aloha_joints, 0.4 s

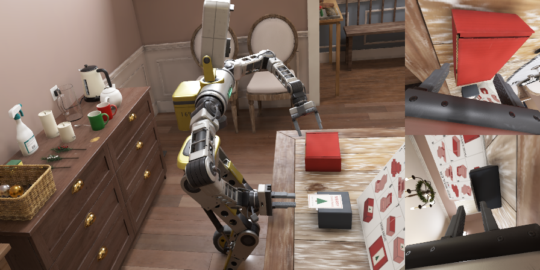R joints 39 81 -112 119 -76 -78 52, 356 -357 78, 100 -1 0, 0 0 -100, 30. L joints 83 56 -100 118 77 -41 -35, 434 103 112, 29 -53 -79, 93 -5 37, 87. Torso joints 377. Base. Camera 396 -1500 996, -25 85 -47, 97 20 -15
[1.452, 0.974, -1.743, 2.058, 1.350, -0.712, -0.607, 0.79, 0.680, 1.418, -1.947, 2.077, -1.334, -1.364, 0.905, 0.27, 0.377, 0.000, 0.000, 0.000]

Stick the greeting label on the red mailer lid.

[1.581, 0.621, -1.675, 1.466, 1.832, -1.206, -0.843, 0.79, 0.675, 1.412, -1.946, 2.070, -1.333, -1.366, 0.909, 0.27, 0.379, 0.000, 0.000, 0.000]
